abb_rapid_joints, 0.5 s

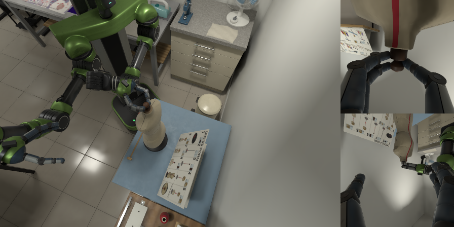R joints 51 85 70 77 -103 -139, 554 -486 1328, 23 85 -47, -97 22 -9, 126, tips 0 -73 146, 12 72 147, -12 71 147. L joints -57 70 81 -101 -107 -69, 594 -143 1271, 96 19 -22, -19 98 0, 19, tips 0 18 144, 12 -20 146, -12 -17 146. Torso joints 392. Base. Camera 928 -276 1921, -33 27 -91, 62 79 1
T_ROB_R: MoveAbsJ [51.3,84.8,69.7,76.7,-103.2,-139.2], vmax, fine, tool0;
T_ROB_R: g_MoveTo 126.1;
T_ROB_R: Set_thumb [0.0,-72.9,145.6];
T_ROB_R: Set_index [11.5,72.4,146.6];
T_ROB_R: Set_middle [-11.5,71.5,146.7];
T_ROB_L: MoveAbsJ [-56.7,69.7,81.3,-101.4,-107.2,-68.9], vmax, fine, tool0;
T_ROB_L: g_MoveTo 19.4;
T_ROB_L: Set_thumb [0.0,18.0,144.0];
T_ROB_L: Set_index [11.5,-20.1,146.2];
T_ROB_L: Set_middle [-11.5,-17.0,145.6];
Set_torso [391.6];
Set_base [0.0,0.0,0.0];

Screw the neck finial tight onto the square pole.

T_ROB_R: MoveAbsJ [51.3,84.8,69.6,76.7,-103.2,-139.2], vmax, fine, tool0;
T_ROB_R: Set_index [11.5,73.2,146.6];
T_ROB_R: Set_middle [-11.5,71.8,146.6];
T_ROB_L: MoveAbsJ [-49.5,61.2,110.5,-65.0,-95.9,-89.9], vmax, fine, tool0;
T_ROB_L: g_MoveTo 4.4;
T_ROB_L: Set_thumb [0.0,-3.0,135.0];
T_ROB_L: Set_index [11.5,-0.1,138.2];
T_ROB_L: Set_middle [-11.5,0.0,139.6];
